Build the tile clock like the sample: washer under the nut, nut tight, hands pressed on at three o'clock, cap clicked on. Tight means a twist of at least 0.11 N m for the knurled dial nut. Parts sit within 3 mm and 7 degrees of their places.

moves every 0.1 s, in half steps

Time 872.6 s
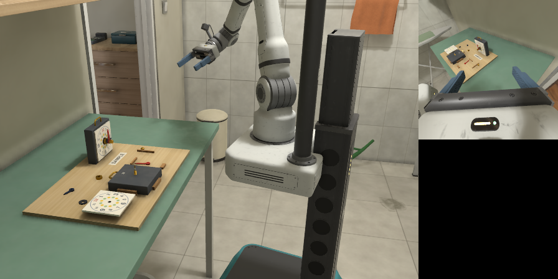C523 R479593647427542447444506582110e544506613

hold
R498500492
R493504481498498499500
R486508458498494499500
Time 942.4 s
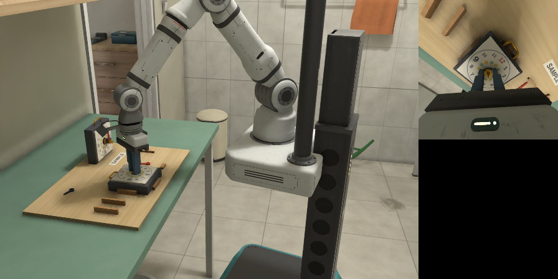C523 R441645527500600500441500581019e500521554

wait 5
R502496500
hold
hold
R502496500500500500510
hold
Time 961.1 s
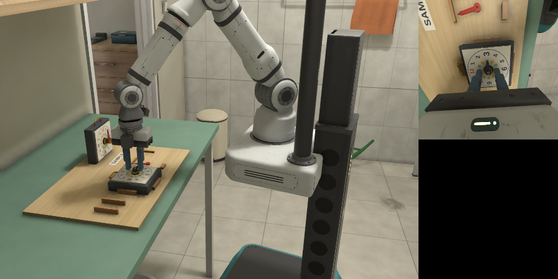C523 R441643527499600499597500474029e502519555

R509468547508466500500
R511474569518444500500
R511484578531430501500
R509494572543422506500
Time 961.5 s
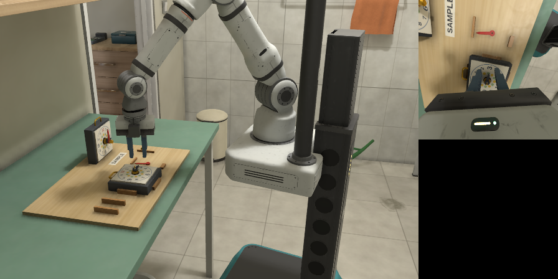C523 R443637539497599511600502509029e506515559

R506500567550422513500
R504506559550428521500
R503512549547438526500
R504518540542446529500
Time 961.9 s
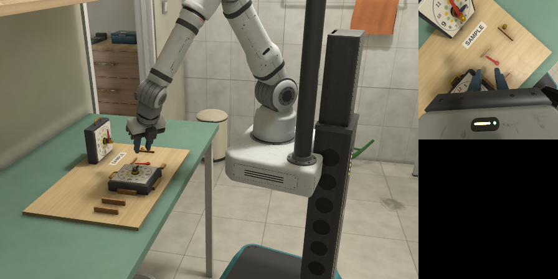C523 R444638552473589538582501557029e510514556

R504522534536452530500
R505528530532456529500
R504534524525464527500
R502538518516474523500
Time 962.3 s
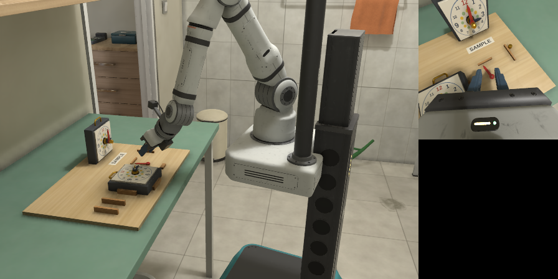C523 R445644558444570543561500579029e507517551

R501532512507486513500
R502520508
R501508504
hold
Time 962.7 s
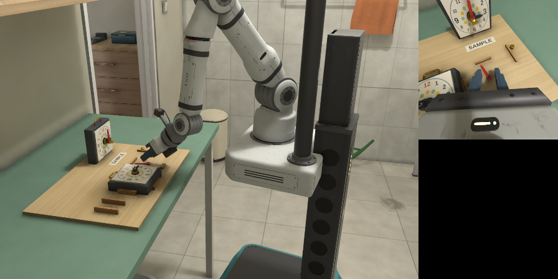C523 R445649560437566542556501583029e503521548

hold
R500502500
R500510500
R500518498
R500520498
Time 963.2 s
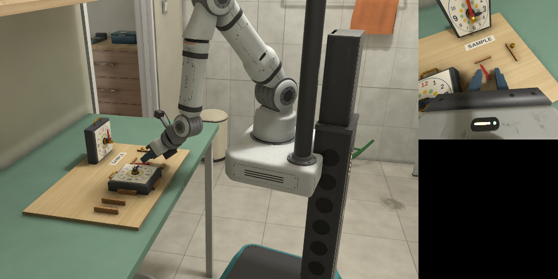C523 R445651560437566542556501583029e501522547

R500516498
hold
hold
hold
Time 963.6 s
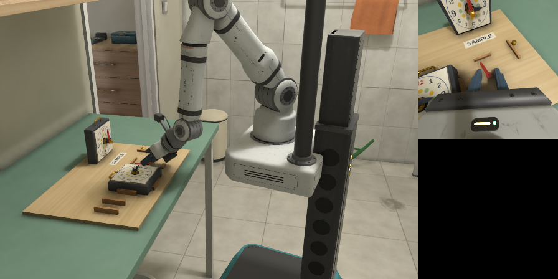C523 R445653560437566542556501583029e499524546

R500500502500498500471
hold
R500500500500500500500
hold
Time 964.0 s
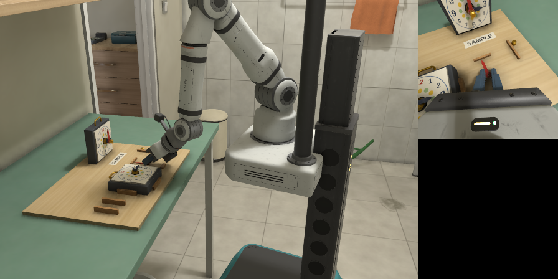C523 R445653560437566541556501583014e499524546

hold
hold
R500494500
R499484496
R497468488
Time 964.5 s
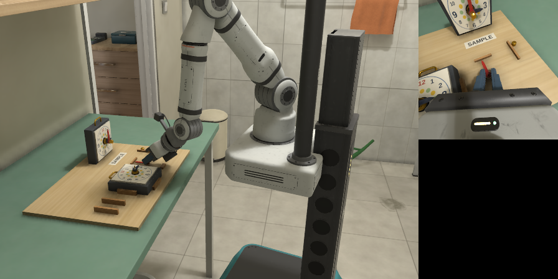C523 R445652560437566541556501583013e500523547

R497448478
R493434463500502500500
R490432443500504500500
R488446423500506500500
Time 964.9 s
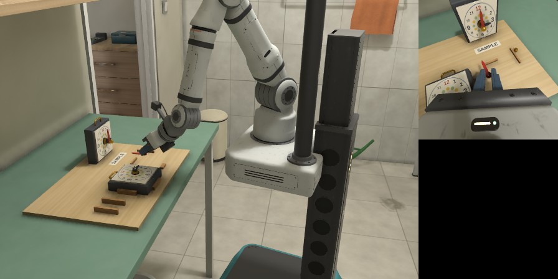C523 R444640552438566542557501582013e510516548

R484468409
R484488407500504500500
R486498417
R489504437
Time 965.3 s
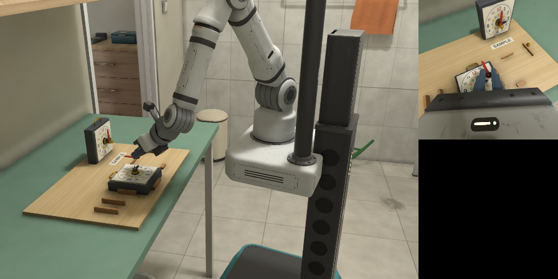C523 R441635534439566544559501580013e513518541

R492506459500500500500
R496506476
R498506490
R500504498
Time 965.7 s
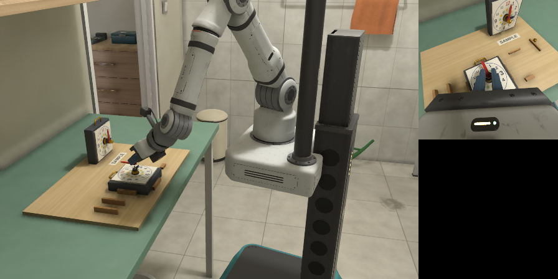C523 R440637527439566544559501580013e512521537

hold
hold
R502502500500498500500
R502504500500496500500
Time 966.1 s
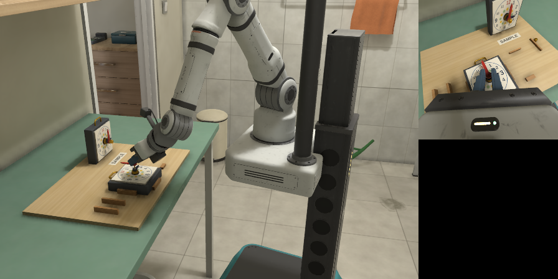C523 R440637527439566544559501581013e512521537

R500504500
hold
R500504500
hold
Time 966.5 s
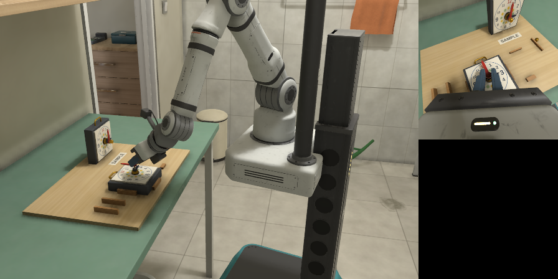C523 R440638527438566543558501581013e511521537

R500504500
R500504500
hold
hold
R500500500
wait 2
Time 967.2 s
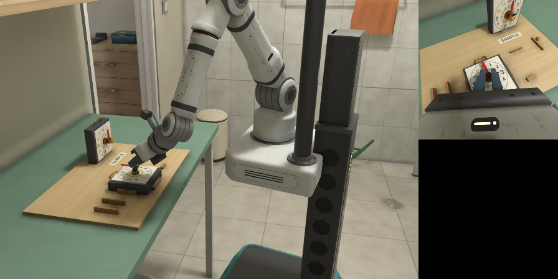C523 R440639527438566543558501581013e511521536

R500506500
R500512500
R500516500
R500514500
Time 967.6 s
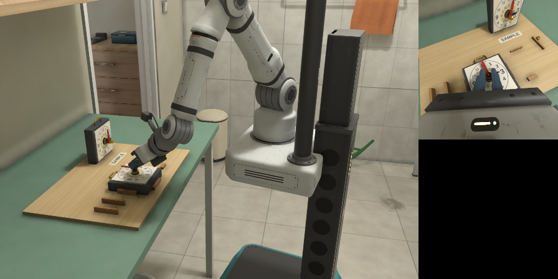C523 R440640527438565543558501581013e510522535

R500518500
R500520500
R500520500
R500518500
R500512500
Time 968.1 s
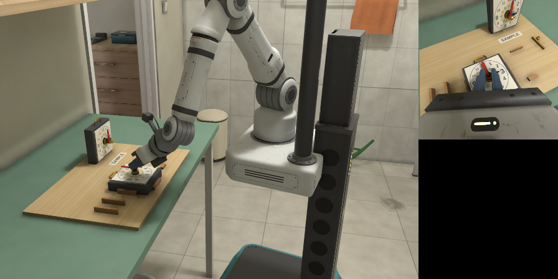C523 R440640527437564544558501581013e510523535

R500504500
R500502500
hold
hold
R500500500500500500500
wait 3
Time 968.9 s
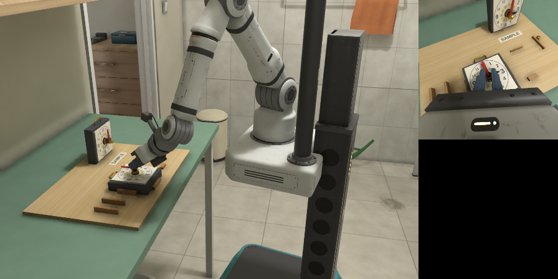C523 R440640527438565543558501581013e510522535

R500500500500500500514
hold
hold
hold
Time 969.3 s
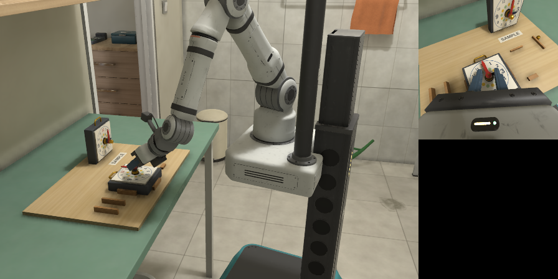C523 R440640527438565543558501581027e510522535

R500496502
R499486506
R497480523
R497480556500506498500
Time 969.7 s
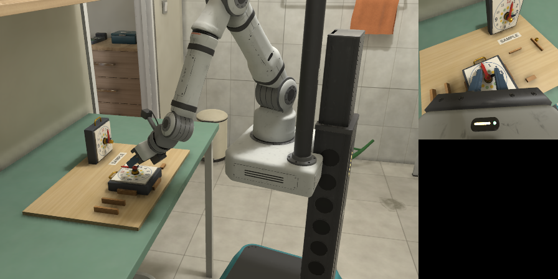C523 R440638529438565543558501581027e511521538

R496484587500518498500
R497490608497538497500
R498494612497556497500
R499498605495566497500
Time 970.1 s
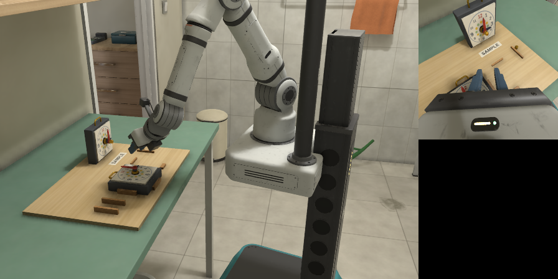C523 R439636550452568555576501565027e508518546

R499502599495570497500
R500506595497572497500
R500512595498570499500
R501524597498564499500
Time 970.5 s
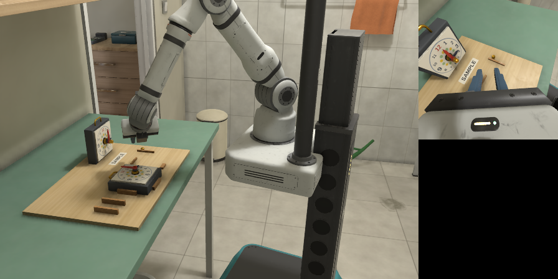C523 R439637570485571569598501520027e498522553

R501536597498552500500
R499546582500532500500
R499546562500516500500
R501534537
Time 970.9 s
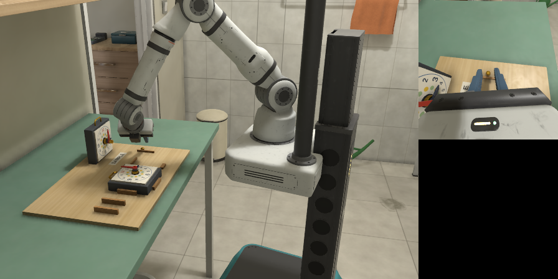C523 R439646587504571570600501493027e488528561

R501520520
hold
hold
hold
hold
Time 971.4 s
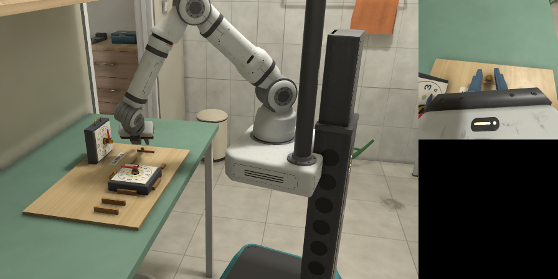C523 R439648590504571570600501493027e486530562

R500506500
R498514500
R498520500
R500520502
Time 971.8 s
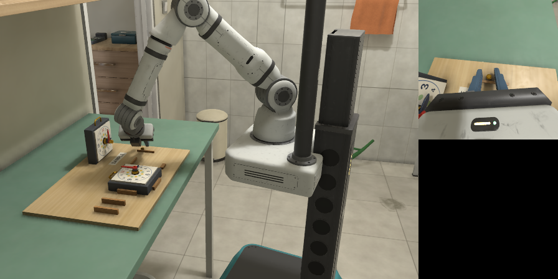C523 R438651590504571570600501493027e485531562

R500514502
R500510500
hold
hold
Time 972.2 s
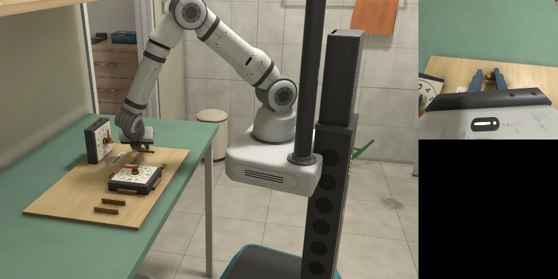C523 R438653590504571570600501493027e484533561

hold
R500498500500500500473
hold
hold
hold
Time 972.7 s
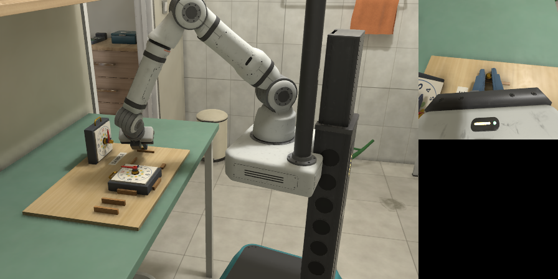C523 R438653590504571570600501493015e484533561

hold
hold
R500498500
R500486500
R500470500
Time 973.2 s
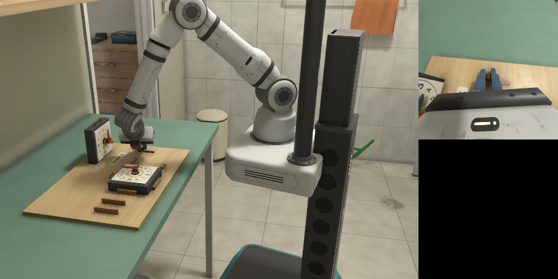C523 R438652590504571570600501493012e484532561

R501442496500492500500
R501420485500482500500
R501426452500466500500
R501448419500452500500
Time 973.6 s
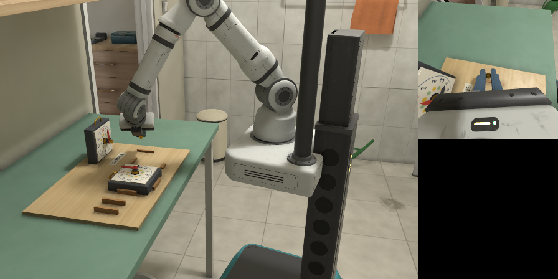C523 R438638586495572570600501506012e495523561

R500474397502442500500
R499490393500438500500
R499500395500434500500
R501500393498434500500
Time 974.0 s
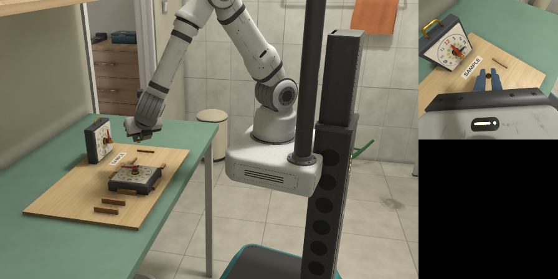C523 R438635564466571562588501548012e505518553

R502500390498436500500
R501500387498438500500
R502502388500446500500
R501502395500458500500
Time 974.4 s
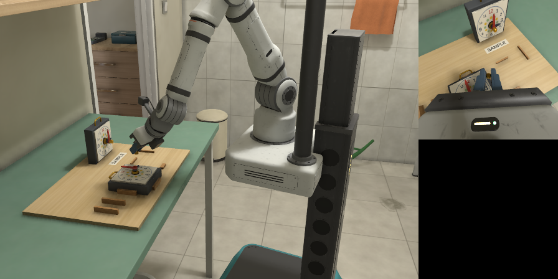C523 R439635541443571542559501581012e512516547

R501504418500476500500
R501506446
R500508473
R500506490
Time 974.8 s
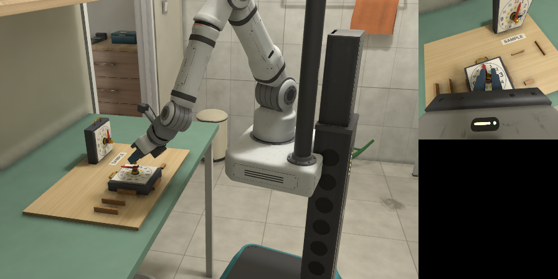C523 R439636528438570535550501586012e513517542

R500504498
hold
hold
R500500500
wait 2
R500502500
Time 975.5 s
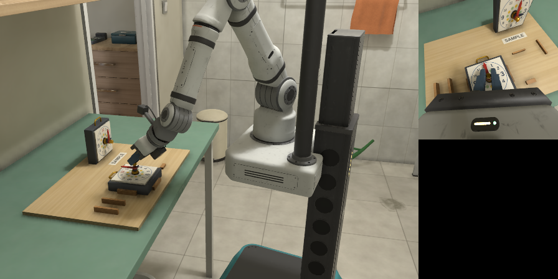C523 R439637528439571535550501586012e513518541

R498504500
R498504500
R500504500
hold
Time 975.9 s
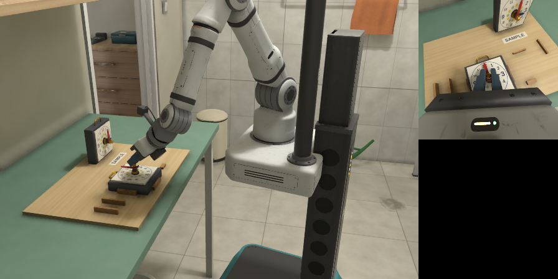C523 R439637528439571535550501586012e512518541

R500504500
R500504500
hold
hold
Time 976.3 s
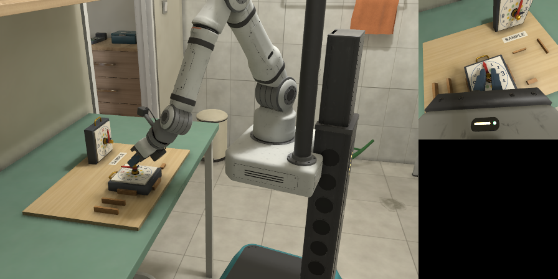C523 R439638528438570535550501586012e512519540

R500500500500500500512
hold
hold
hold
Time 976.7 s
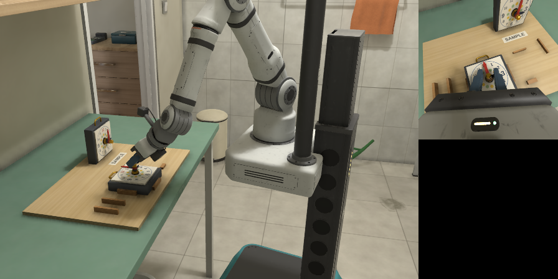C523 R439638528439571535550501586024e512519540

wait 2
R500498502497500497500
R500494502494500491500
R500492502489500480500
R500494500479500464500
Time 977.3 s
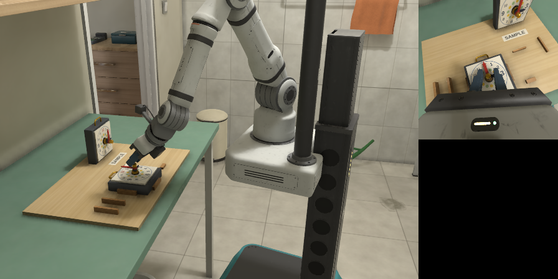C523 R439637528444576532551501586024e513517543

R500496500472500453500
R500498500470500452500
R503500497472500451500
R507500494471500447500
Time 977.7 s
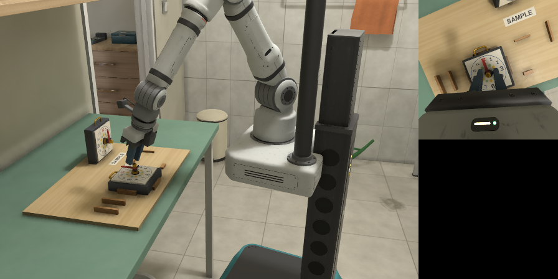C523 R439637528473595516551501586024e510515552

R508500492472498451500
R506500492477498464500
R507502494485500479500
hold
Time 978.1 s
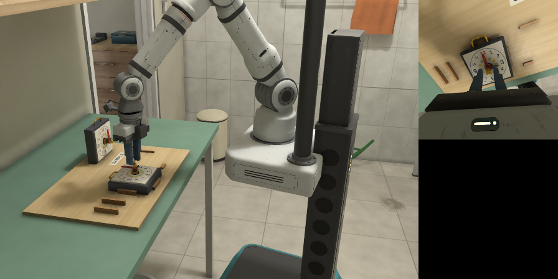C523 R441637527498600500551501586024e504517556

hold
hold
R500498500500498500476
hold
R500500500500500500500
